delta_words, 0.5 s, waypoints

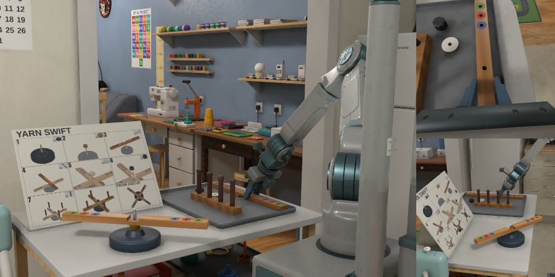R 149 445 1660, -34 80 49, 81 0 58, 30. Camera 1310, 0 15 99, 100 -1 0

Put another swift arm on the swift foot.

R left 1 up 33 near 2 cw 1 close 30
